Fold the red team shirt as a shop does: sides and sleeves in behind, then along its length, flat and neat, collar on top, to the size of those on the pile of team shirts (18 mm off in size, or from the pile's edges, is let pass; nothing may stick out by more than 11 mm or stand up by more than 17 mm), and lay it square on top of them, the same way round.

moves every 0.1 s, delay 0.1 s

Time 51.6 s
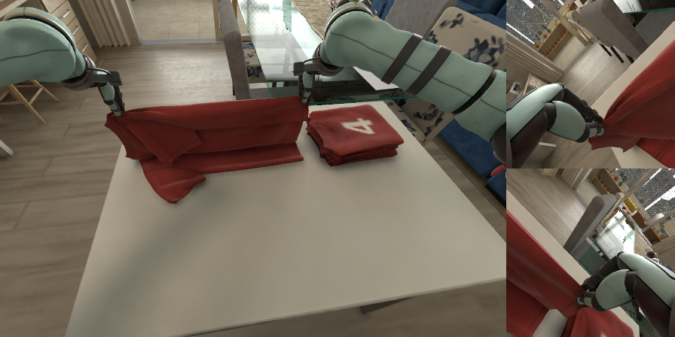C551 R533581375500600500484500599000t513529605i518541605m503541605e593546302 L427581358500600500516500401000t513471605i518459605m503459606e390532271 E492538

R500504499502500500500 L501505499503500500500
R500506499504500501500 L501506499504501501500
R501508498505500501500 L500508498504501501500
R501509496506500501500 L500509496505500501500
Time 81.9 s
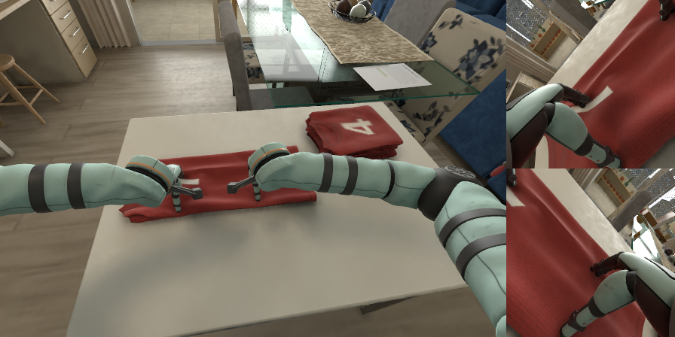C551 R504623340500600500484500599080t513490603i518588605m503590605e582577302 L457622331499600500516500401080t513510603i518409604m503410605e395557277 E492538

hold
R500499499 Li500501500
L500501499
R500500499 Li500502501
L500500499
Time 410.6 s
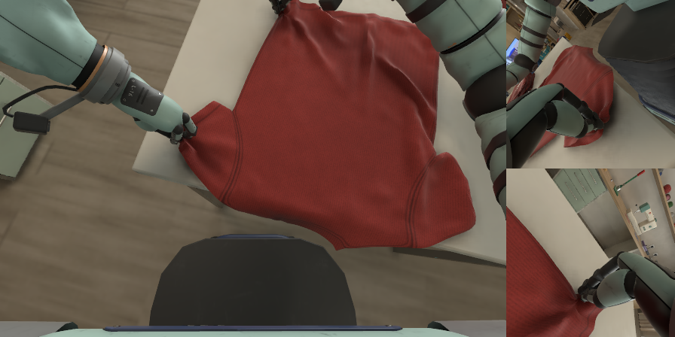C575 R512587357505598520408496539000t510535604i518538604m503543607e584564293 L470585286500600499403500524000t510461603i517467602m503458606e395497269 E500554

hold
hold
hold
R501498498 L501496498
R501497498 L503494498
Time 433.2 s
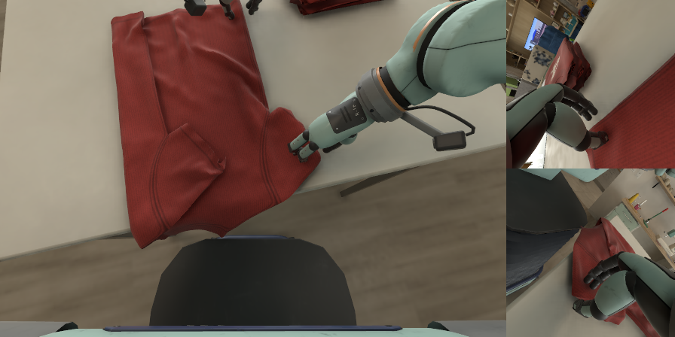C574 R526589283499600500404499472028t513519604i518560605m503560605e613518274 L494589358495598520408503460028t513481604i518440606m504440605e431509294 E500554

L500498499
R499499499
hold
R499500499 L500500498
R499502499 L500502498
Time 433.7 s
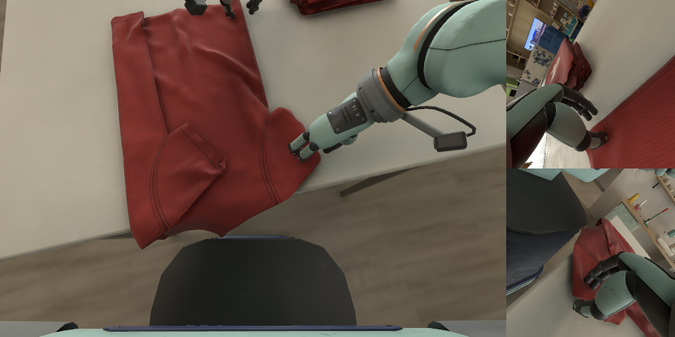C574 R526589283499600500404499472028t513519604i518560605m503560605e613518274 L494589358495598520408503460028t513481604i518440606m504440605e431509295 E500554

R500504499 L499502499
R500504499 L499502499
R499503499
hold
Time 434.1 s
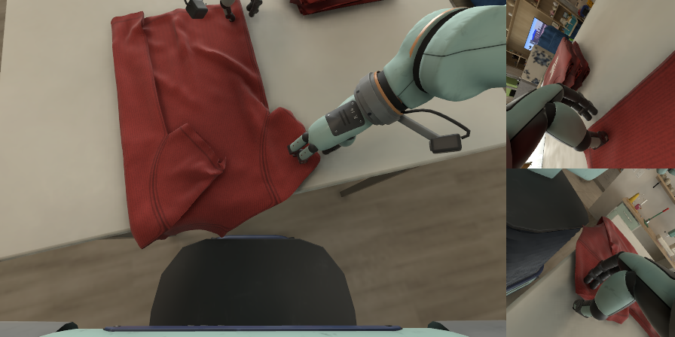C574 R526591283499600500404499472027t513519604i518560605m504560605e613519275 L494590358495598520408503460028t513481604i518440606m504440605e431510295 E500554

Rm500500501
L500499499
R500499499m500501502 L500500499
hold
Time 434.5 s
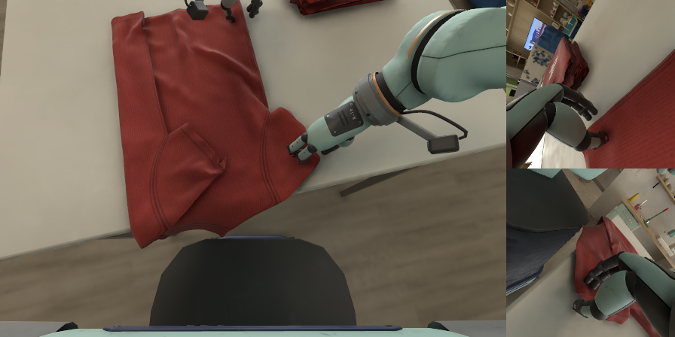C574 R526591283499600500404499472027t513519604i518559605m504559604e613519275 L494591358495598520408503460028t513481604i518440606m504440605e431510295 E500554

hold
hold
Ri500501501 L499499499
Rm500502501
R500499499
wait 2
Rt500502500i500495499m500497500 Lt500498501i500504500m500503500
Rt500504501i500492500m500494500 Lt500496501i500506500m500505500
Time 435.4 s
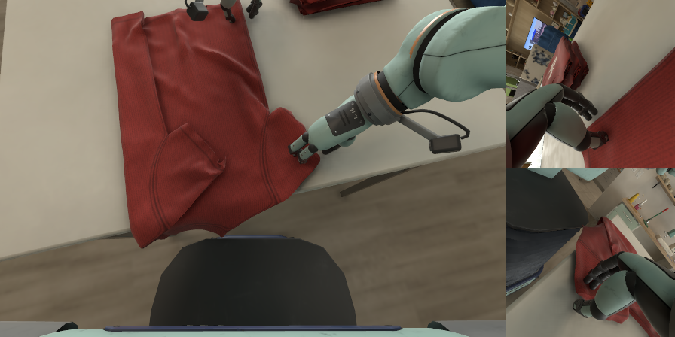C574 R526591283499600500404499472027t513519604i518560606m504560606e613519275 L494591358495598520408503460028t513481604i518440606m504440605e431510295 E500554

Lt500496500i500506500m500505500
Rt500504500i500494500m500495500 Lt500494500i500507500m500505500
Rt500505500i500492499m500495500 Lt500493500i500507500m500505500
Rt500506500i500493499m500495500 Li500507500m500505500
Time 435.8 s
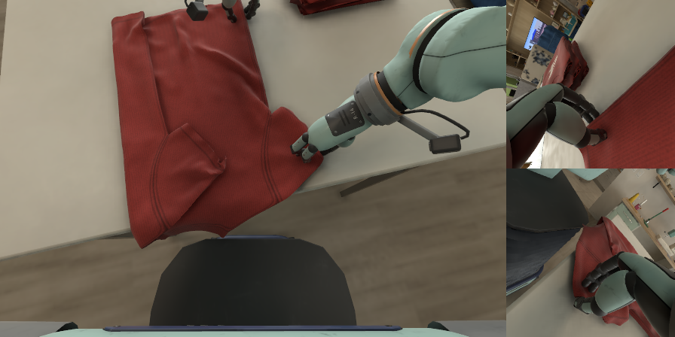C574 R526591283499600500404499472016t513524605i518552606m504553605e613519275 L494591358495598520408503460017t512476605i518448606m504446606e431510295 E500554

Ri500493500m500495500 L500499499t500494500i500507500m500506500
Rt500505500i500495500m500495500 L500500499t500493499i500507499m500506499
Rt500506499i500494499m500495500 Lt501493500i500507499m500506500
Rt500506499i500493498m500495500 Lt501493499i500507498m500505500
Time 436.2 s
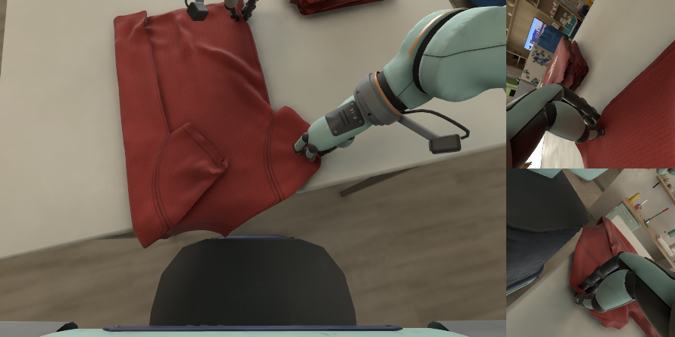C574 R526591283499600500404499472005t513529605i518545606m504547605e613519275 L494591358495598520408503460004t512470605i518455606m504452605e431510295 E500554

Rt500507499m500495500 Lt501493499i500506498m500505500
R499500499t500504500m500495500 Lt501495499m500506499
Rt500502500i499498500m500495500 Lt501497499i500502499m500506499
Rt500505499i499499500m500498500 Lt501495499m500503499
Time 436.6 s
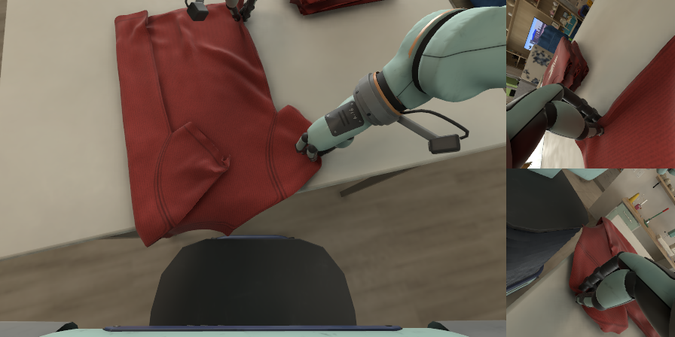C574 R526591283499600500404499472001t513528606i518543606m503541606e613519275 L494591358495598520408503460000t512470606i518456606m503457606e431510295 E500554

Rt502522492i498489495m500495497 L499501499t503479492i498512495m500506496
R500500500t504536481i497478488m501490493 Lt505465482i497522489m501511493
Rt507545471i497471482m501486491 L500500499t508456471i496529482m501515490
Rt507544471
Li497529482
Rm501486491 L499500499
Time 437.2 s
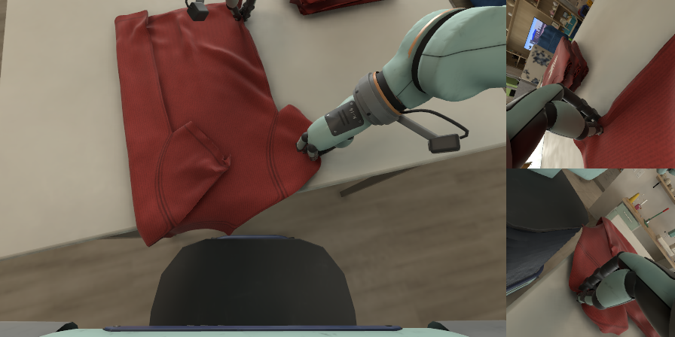C574 R526591283499600500404499472000t513531605i518542606m504541605e613519275 L494591358495598520408503460000t512468605i518457606m504457606e431510295 E500554

R500499499
hold
hold
R499500499
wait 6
R499498499
R499496499 L499499499
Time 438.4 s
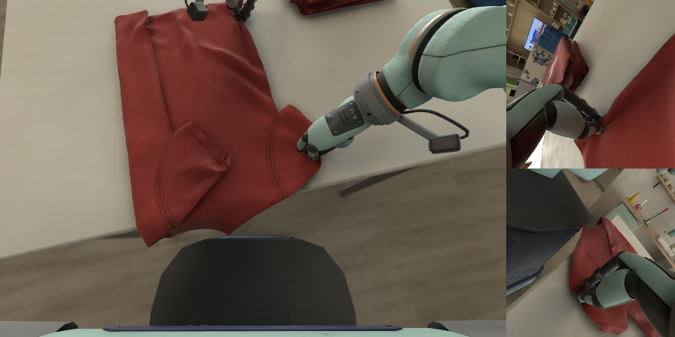C574 R526590283499600500404499472000t513531605i518542606m504541605e613519275 L494591358495598520408503460000t512468605i518457606m504457606e431510295 E500554

R499494499500500499500 L499497499
R499492499500501499500 L499495499
R498489499 L499493498500501499500
R497487498500501499500 L499492498
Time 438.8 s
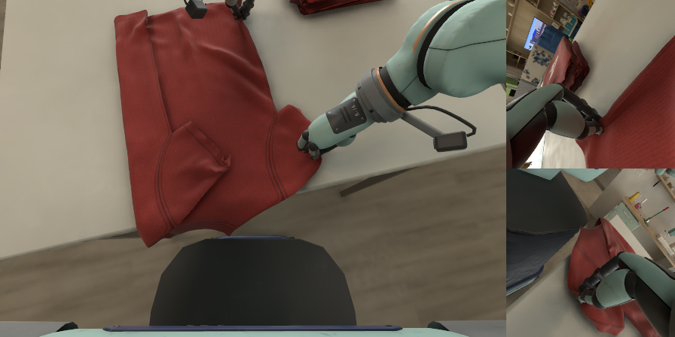C574 R526588283500600500404500473000t512531605i518542606m504541605e613518274 L494590358495598520408504461000t512468605i518457606m504457606e431510295 E500554

R496487498 L498493498
R495488498499501498500 L497493498501500499500
R494488498499501497500 L497493498501500498500
R493488498499501498500 L496493498
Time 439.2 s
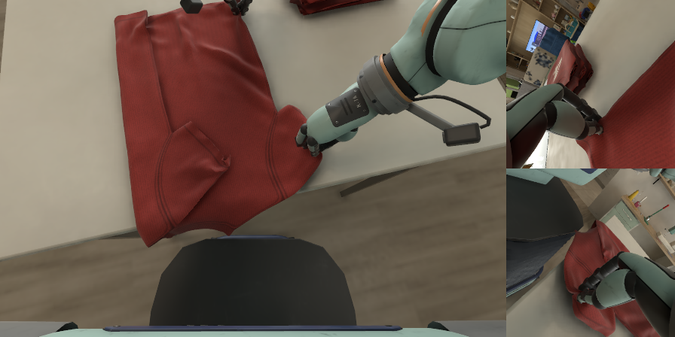C574 R524582282503600499403503474000t512531605i518542606m504541605e611514275 L493587358497598521408506461000t512468605i518457606m504457606e428509294 E500554

R492488498499501498500 L495494497500501498500
R491488498499501498500 L495494497501501498500
R491490498500501498500 L495495498501500498500
R491491497500501498500 L495495498
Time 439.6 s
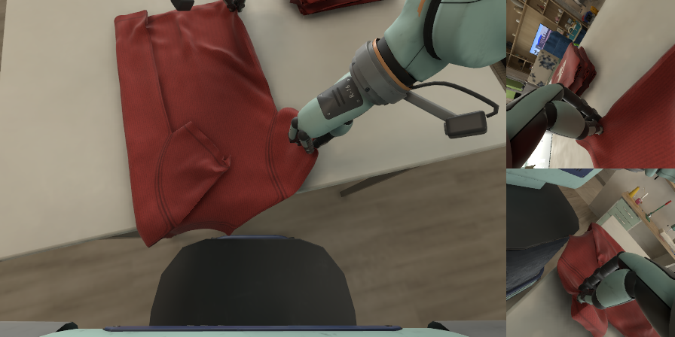C574 R521578282506600498403505475000t512531605i518542605m504541605e608512276 L491585357500598522408508462000t512468605i518457606m504457606e425509293 E500554

R491493497 L495496497500500499500
R492494498499500499500 L496496497
R495495498 L497497498501501499500
R497496498 L498498499
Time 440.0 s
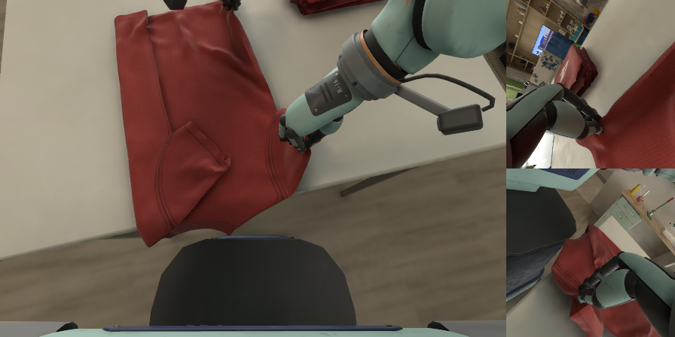C574 R518576281508600497403507476000t512531605i518542605m504541605e605509278 L490584357501597522408510462000t512468605i518457606m504457606e423508292 E500554

R498498499500501500500
hold
hold
hold
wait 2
